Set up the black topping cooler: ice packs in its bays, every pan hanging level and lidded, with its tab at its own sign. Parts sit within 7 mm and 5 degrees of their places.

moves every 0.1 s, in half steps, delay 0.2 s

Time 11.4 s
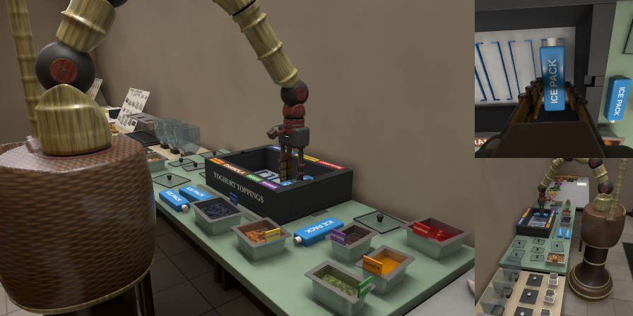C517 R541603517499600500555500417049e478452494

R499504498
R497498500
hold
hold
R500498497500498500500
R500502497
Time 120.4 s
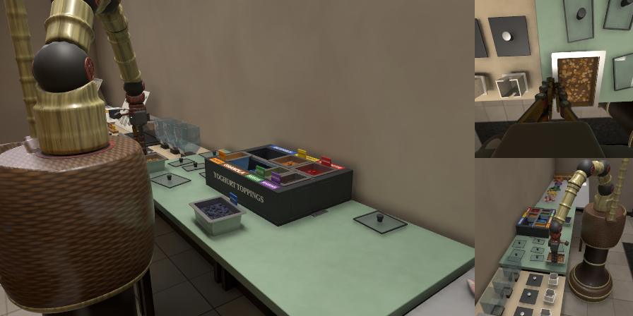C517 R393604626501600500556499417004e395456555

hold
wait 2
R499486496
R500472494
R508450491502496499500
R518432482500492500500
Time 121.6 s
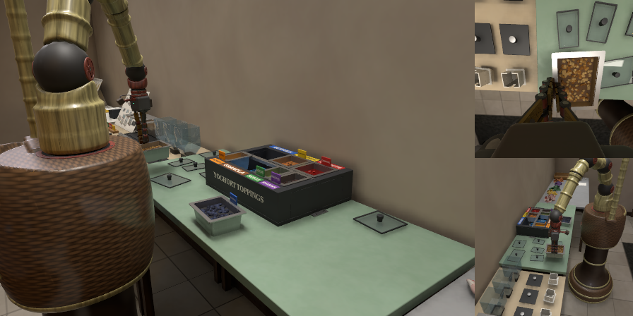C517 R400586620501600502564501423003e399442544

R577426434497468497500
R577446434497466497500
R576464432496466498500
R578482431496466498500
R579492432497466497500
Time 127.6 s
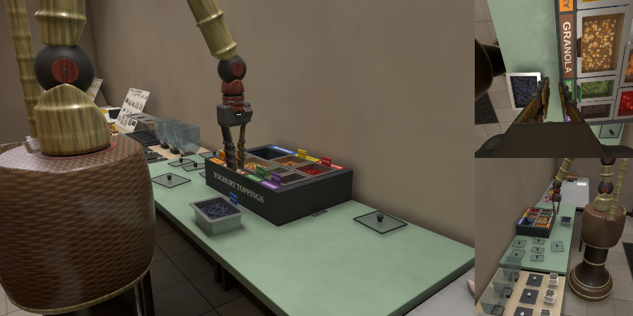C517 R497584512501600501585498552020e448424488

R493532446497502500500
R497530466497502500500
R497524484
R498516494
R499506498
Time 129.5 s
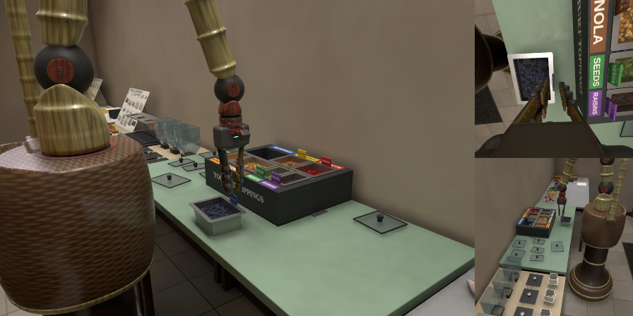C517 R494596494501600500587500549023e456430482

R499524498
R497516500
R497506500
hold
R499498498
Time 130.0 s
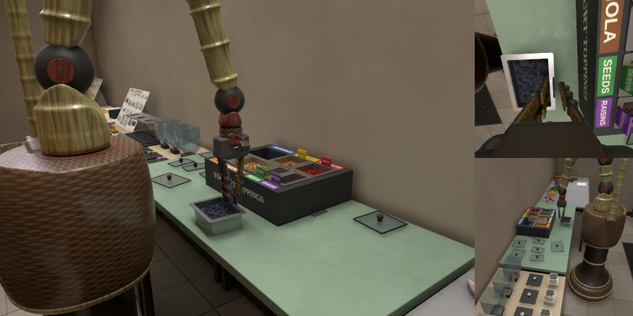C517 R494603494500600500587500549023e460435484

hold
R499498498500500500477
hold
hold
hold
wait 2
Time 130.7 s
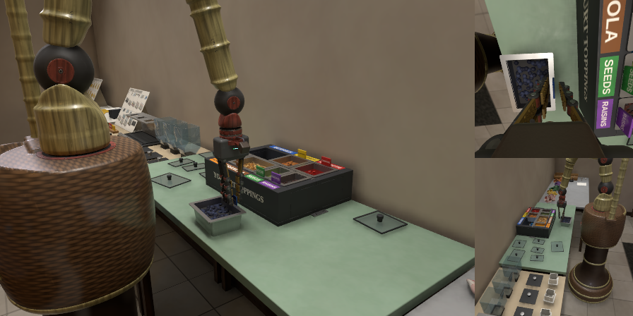C517 R494604494501600500587500549023e461436484

hold
hold
hold
hold
hold
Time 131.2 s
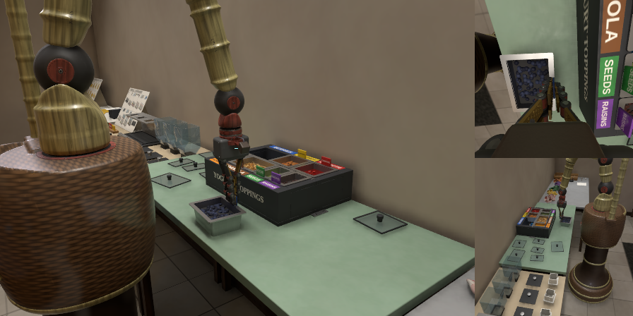C517 R494604494501600500587500549004e461436484

hold
R499486498
R498474501
R500452503
R501434507
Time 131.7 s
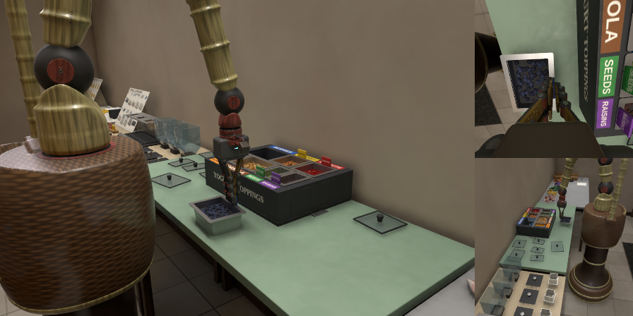C517 R494603494501600500587500549003e460435483

R508418522
R515412539
R529410562500498500500
R538412578
R541416588500496503500
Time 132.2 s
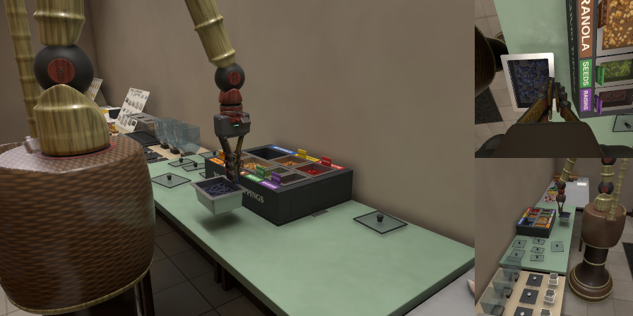C517 R496586498501600500587499549003e449424482

R541426591
R541446591
R541464591502498499500
R541480591503496500500
R541490591
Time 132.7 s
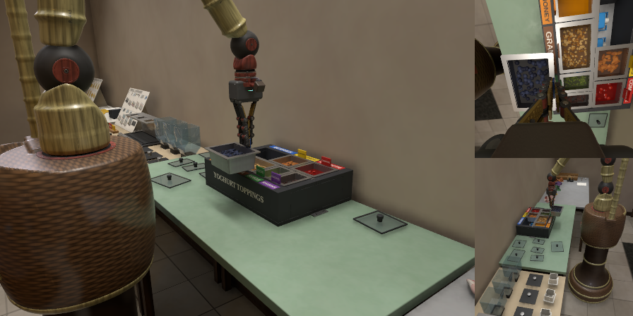C517 R507567522500600499586500550003e445419489

R540496590500498500500
R540494590500498500500
R540494590
R541494588503498500500
R540496587502496499500
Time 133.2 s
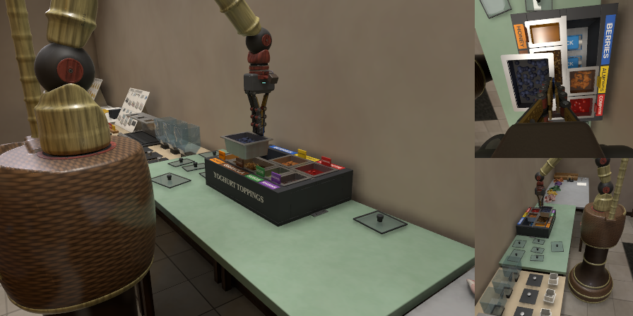C517 R517565544500600499585501552003e452426502

R540496587500496500500
R539496585
R538500581
R532512568503498500500
R526524552
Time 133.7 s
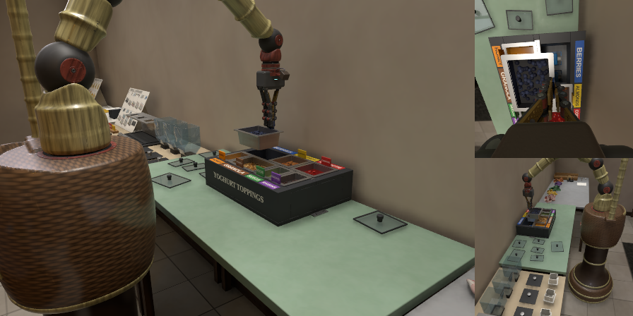C517 R529565572499600498584502555003e461438516

R517532533
R510532521
R504524507
R500512500
hold
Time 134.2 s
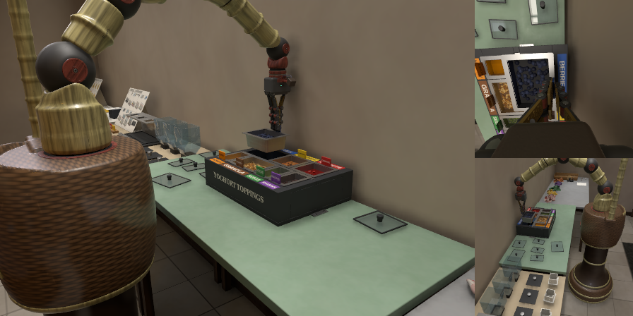C517 R536572585499600499583501555003e467450525

hold
hold
R500496497498500501500
hold
hold
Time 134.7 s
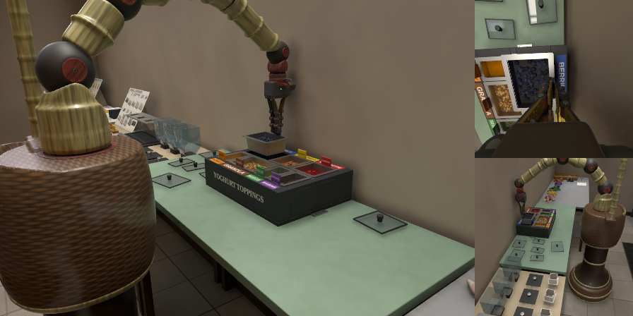C517 R536575586500600500583501555003e467452525

R497494497
hold
R498492494
R498492494
hold
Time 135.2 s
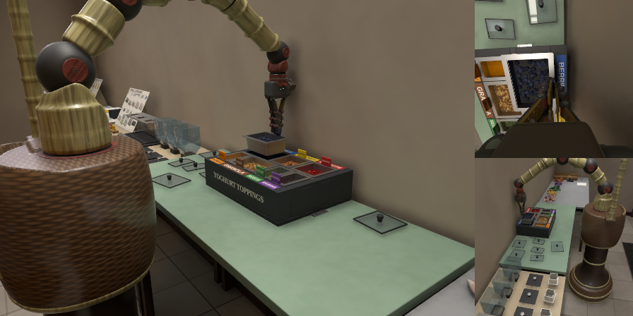C517 R536575586499600499583501555003e467452526

hold
R502504496498498501500
R503516495497498503500
R502530496
R500540497
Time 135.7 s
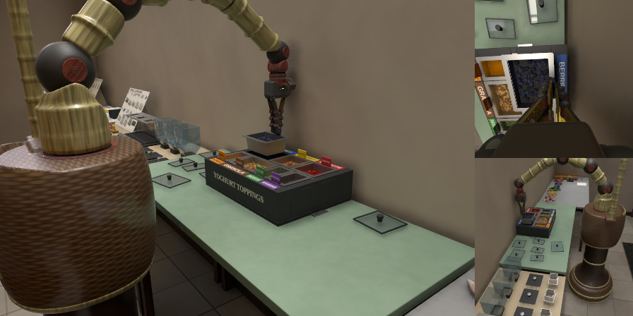C517 R536575586499600499583501556003e468452526

R500542497
R499538496
R499526496
R497518497
R497510497
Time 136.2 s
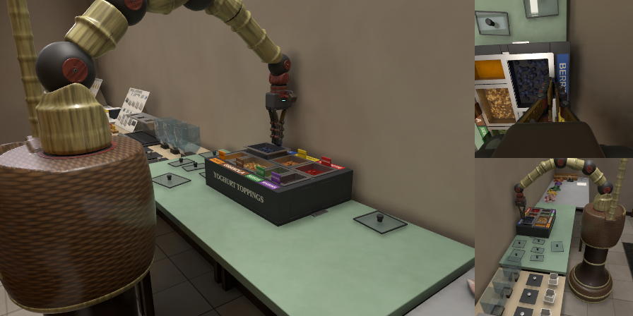C517 R536587586498600498583503556003e471459528

R497504497
hold
hold
R500498497500500500514
hold
hold
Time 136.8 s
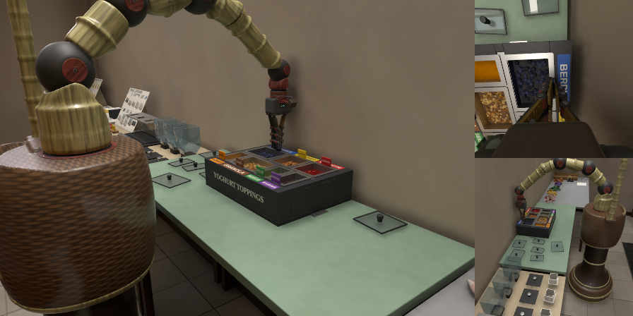C517 R536590586499600498583502556003e471461529

hold
hold
hold
hold
hold
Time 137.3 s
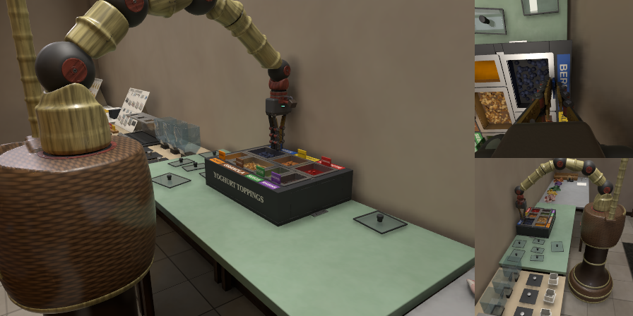C517 R536591586499600498583502556016e471462529

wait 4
R500496497
hold
hold
hold
R500484497500500500512
R499468498
R494450502500504500500
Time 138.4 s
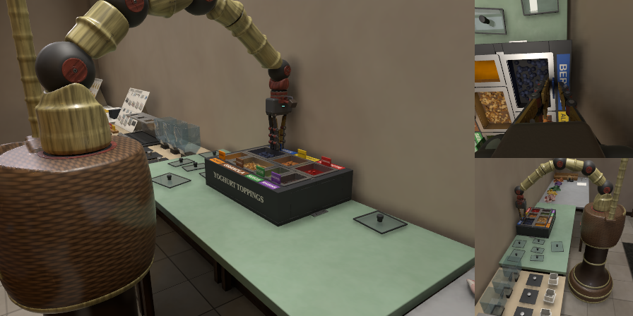C517 R537591586499600498583502556020e471462529

R485442510500510500500
R468454527501520502500
R451476547501532502500
R435498566500544500500
R426508579502550499500
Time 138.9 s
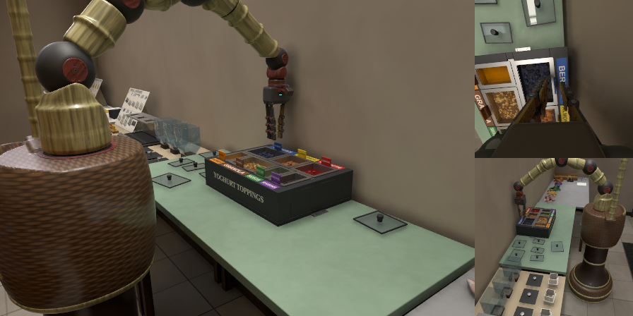C517 R533580589498600498587502549030e468455528

R420518582502554499500
R421524580502554499500
R421528580500554500500
R421530580503554500500
R420532582503554500500
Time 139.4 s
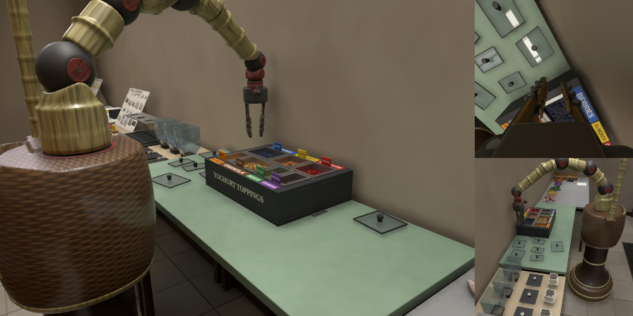C517 R514583610499600499600501505032e458458540

R420530582502556499500
R420528582502556499500
R421530580503554500500
R421530580503554500500
R424530578503554500500
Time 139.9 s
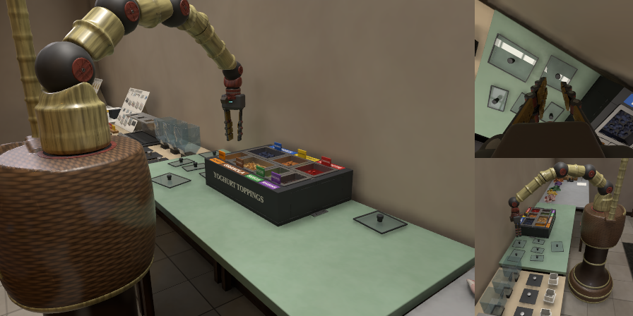C517 R492593633500600500589500455032e447469553

R432530569500548500500
R443528557502538499500
R457530539503528500500
R474528522503518500500
R491522508
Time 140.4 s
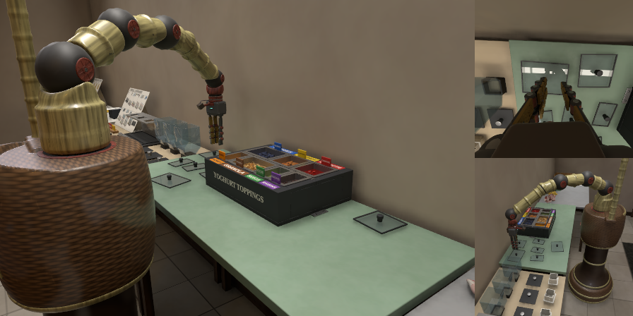C517 R473602654501600499560499420032e438486565

R497514500503502500500
hold
R499498496
R497496497500500500500
hold
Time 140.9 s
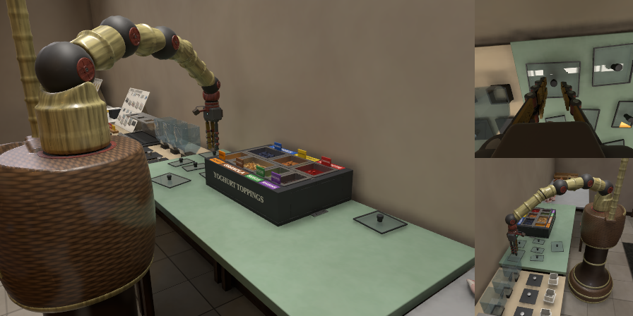C517 R469608658501600500553500415032e436493567

R499496496
hold
hold
R499494496
R500492494
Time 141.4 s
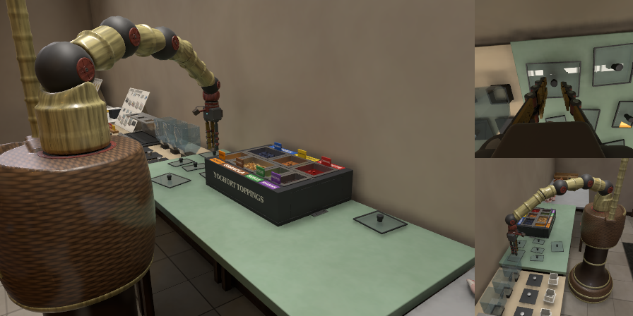C517 R469608658501600500553500415032e436493567

hold
hold
hold
R499504496
R499514496
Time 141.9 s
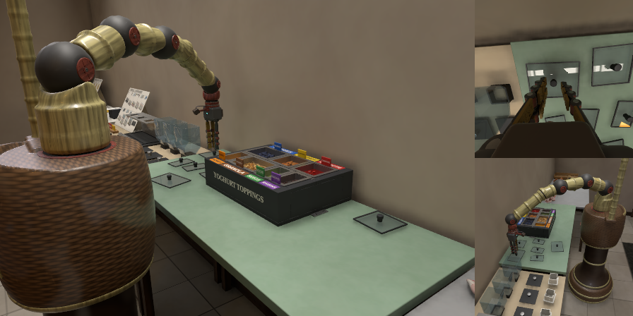C517 R470608657501600500553500415032e436493567

R499522496498500501500
R500520497
R499518496
R499512496
R499504496
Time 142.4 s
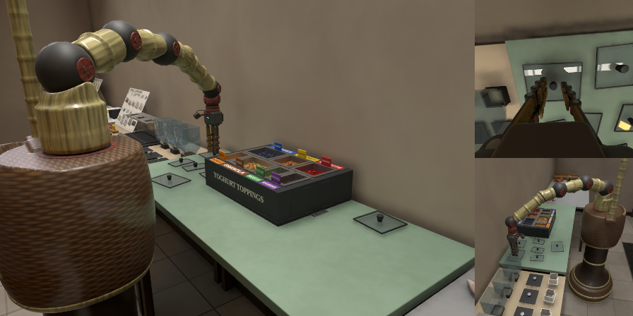C517 R470613657500600499553499415032e436498568

hold
hold
hold
R499496496502500499468
hold
hold
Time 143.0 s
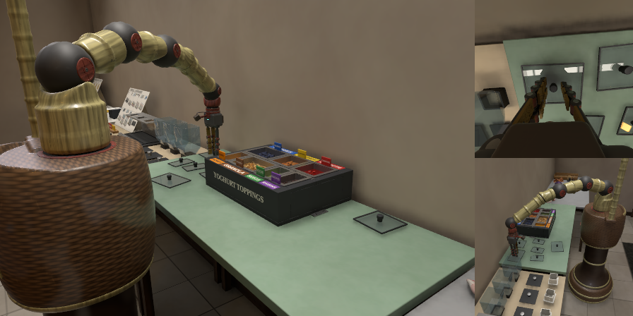C517 R470615658500600499553499415032e436500568

hold
hold
hold
hold
hold
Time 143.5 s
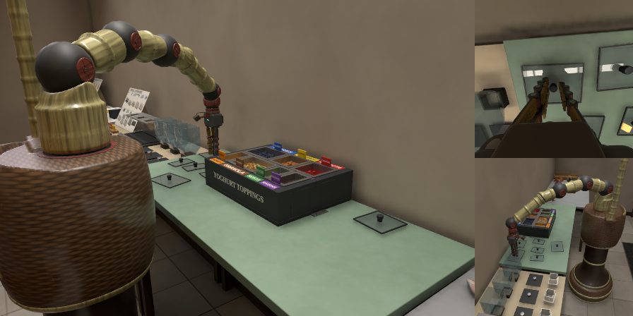C517 R470615658500600500553500415023e436499568

hold
hold
hold
hold
R499484496
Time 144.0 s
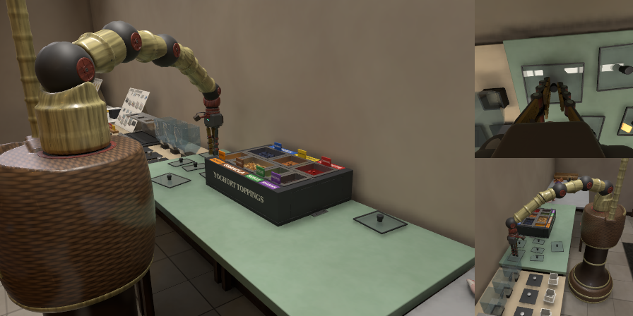C517 R470615658500600500553500415016e436499568

R499472493
R505452488
R510436475
R524418461
R534412444
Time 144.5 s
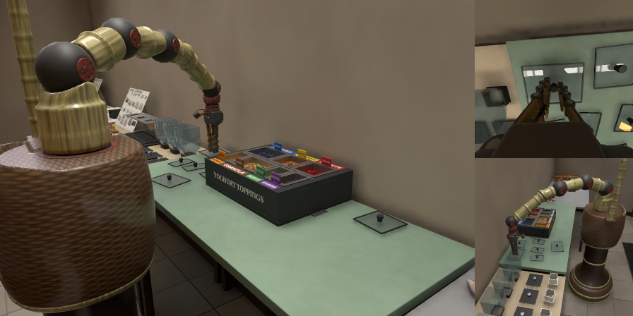C517 R470612657501600500553500415015e436494567

R545412430
R552414419
R556418415
R556424415
R556442415
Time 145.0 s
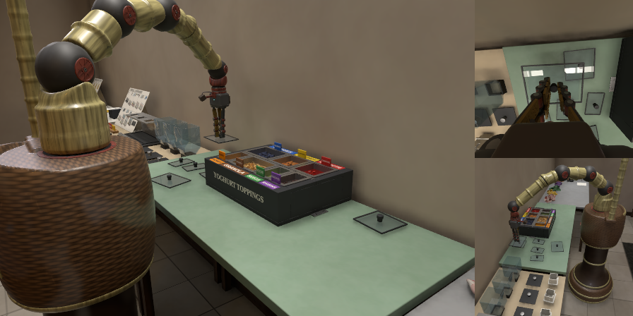C517 R479591644501600501553500415015e441468556

R555462413
R555482413
R556492415
R556498415
R556496415
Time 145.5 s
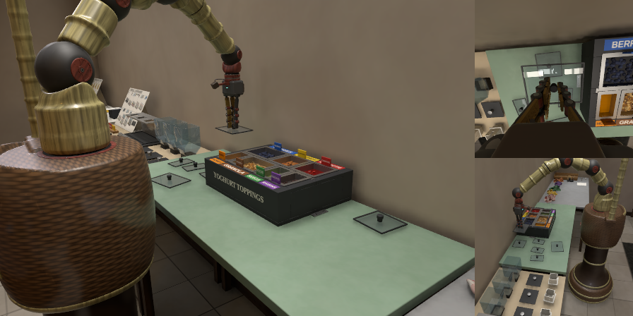C517 R494576622500600501553500415015e447452542

R555496413500498500500
R555494416
R555496416
R552496419
R545498427
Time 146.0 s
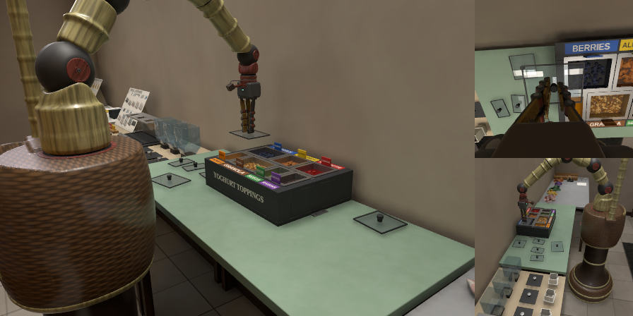C517 R511576597500600501554501416015e455446530

R540502439
R531516453
R521530466
R510536481
R503534492
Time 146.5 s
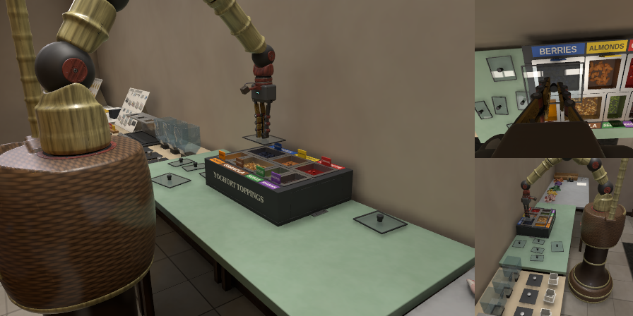C517 R523578580500600501554501416015e461445522

R499524496
R497512497
R500500497
hold
hold
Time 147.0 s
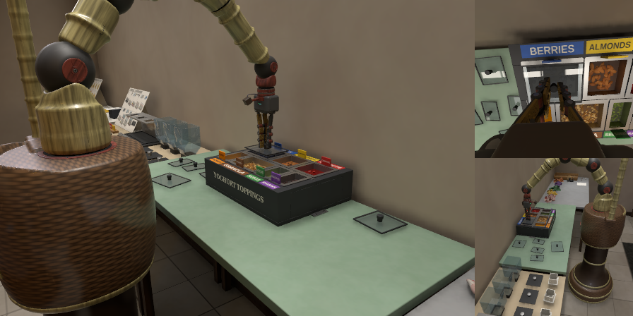C517 R525587577500600500554500416015e464449523

hold
hold
R499496498
R497498500
hold
hold
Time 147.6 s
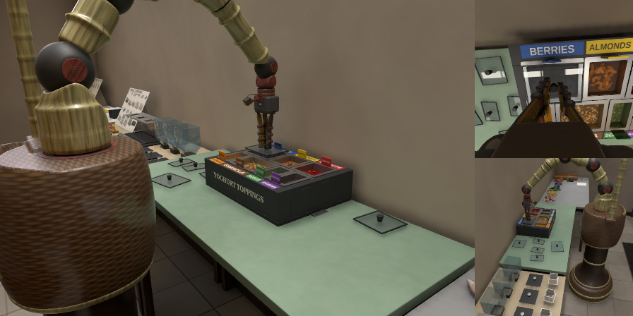C517 R525587577500600500554500416015e464449523

hold
R500498497500498500500
R502500499
R502504499
R500506497
R499508496
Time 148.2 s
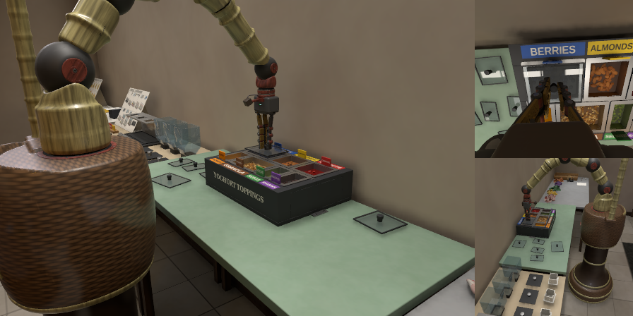C517 R525588578500600500555500416015e464450524

R499504496
hold
hold
R499498498500500500517
hold
hold
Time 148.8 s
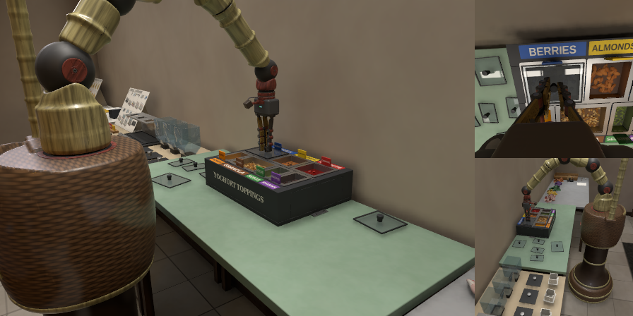C517 R525590578500600500555500416015e465451524

hold
R499496496
hold
hold
hold
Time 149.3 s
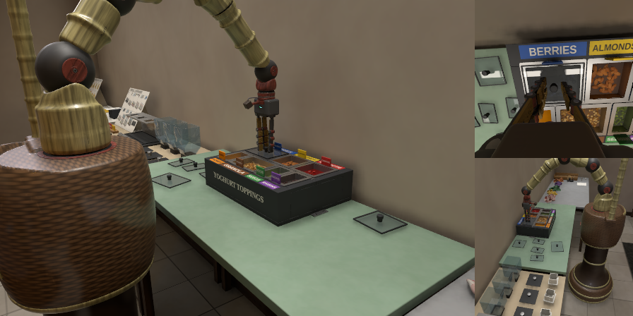C517 R525590578500600500555500416033e465451524

R499486498
R499474498
R498460501
R494454505
R485462523500498500500
R476480539
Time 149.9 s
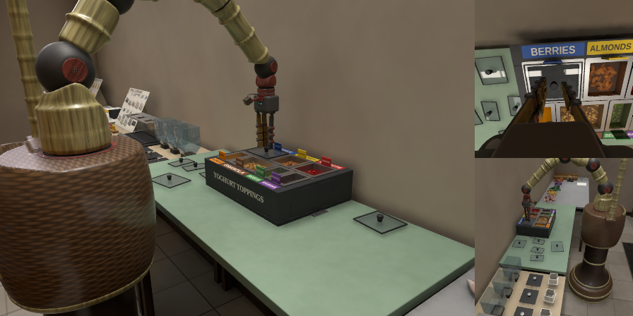C517 R525586578500600500555500416033e464449523

R464494560
R454496576
R452496586500498500500
R449500585
R449516585503498500500
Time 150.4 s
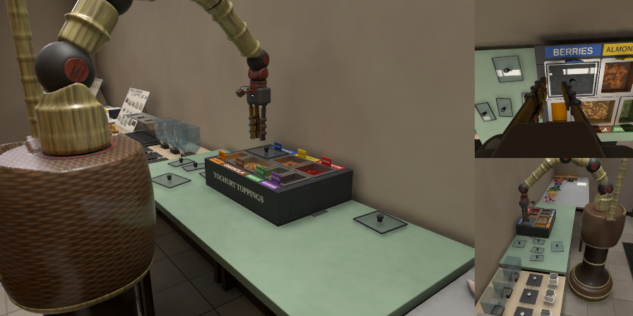C517 R517581591500600500556499417033e459449529

R449534585503498500500
R452556583
R456572577501498502500
R462576564
R469566550503498500500
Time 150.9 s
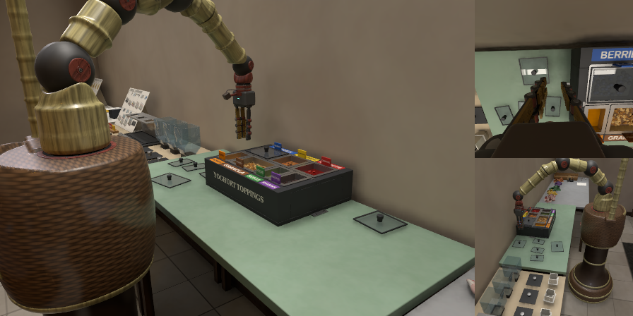C517 R505586613500600499557499418033e453460544

R479554531
R489540515
R495526504
R500512500
R500504497
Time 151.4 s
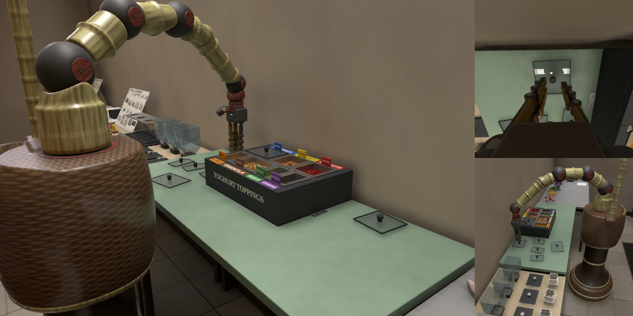C517 R497606628500600499558499419033e452477553

hold
hold
hold
R502504499
R506512500500498500500
R504520499
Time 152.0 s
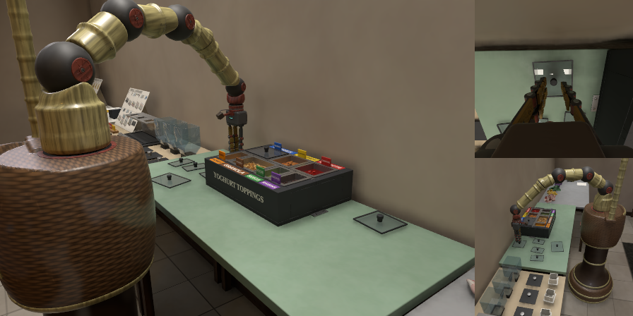C517 R497608629500600500558500419033e452478554

R500520497
R499516496502500499500
R499512496
hold
hold
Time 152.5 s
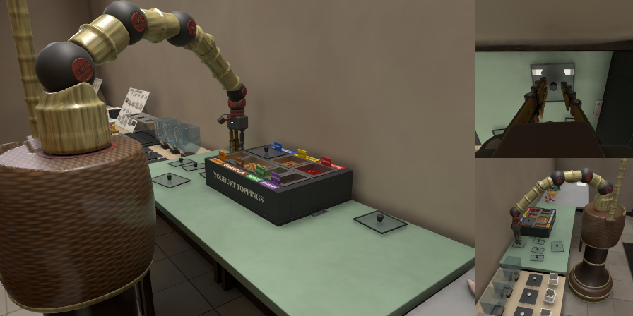C517 R498614629500600500559500419033e453483555

hold
R499496498
R499496498500500500467
hold
hold
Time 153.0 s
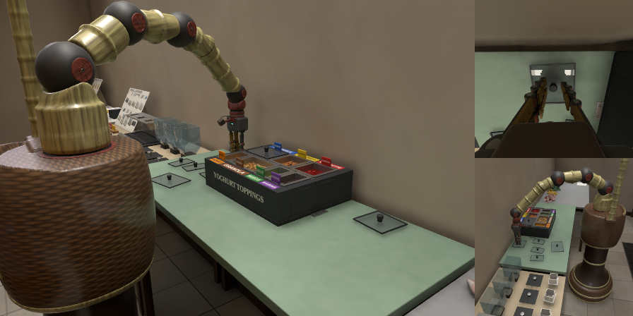C517 R497615629500600500559500419033e453484555

hold
hold
hold
hold
hold
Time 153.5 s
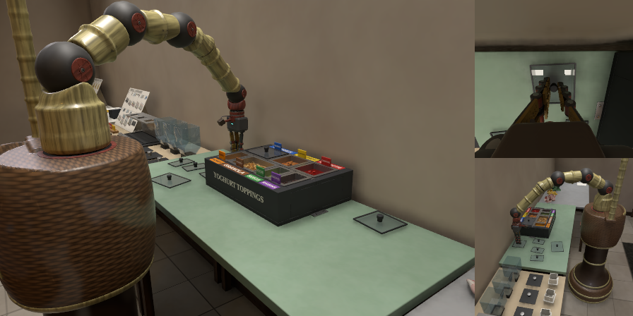C517 R497615629500600500559500419016e453484555

hold
hold
hold
hold
R499486496
R499474496
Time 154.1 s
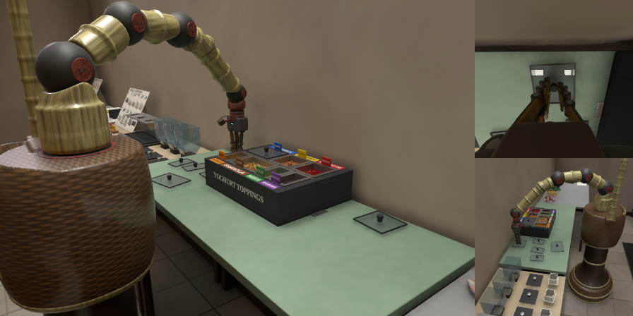C517 R497615629500600500559500419015e453484555

R503452492
R507434484
R515420469
R525416452
R538412433498502501500
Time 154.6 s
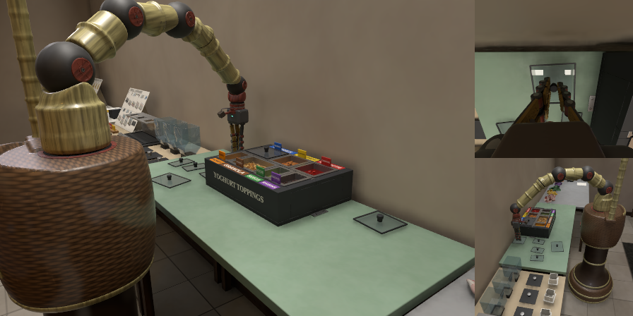C517 R499604627500600500559500419015e452476553

R545412420
R548418412498502501500
R548426412
R550444410498502501500
R550462410
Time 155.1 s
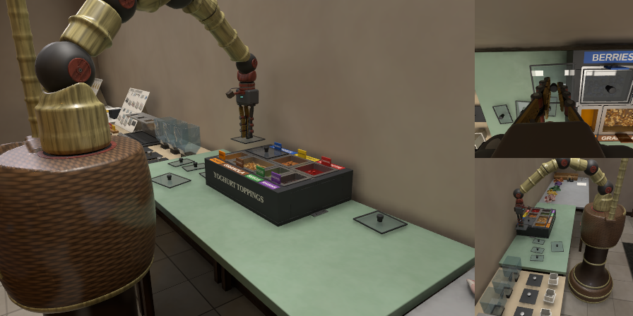C517 R510582608500600501558501418015e455456539

R550480410499502498500
R549490413499502498500
R548496412
R550498410500502500500
R550498410499504498500
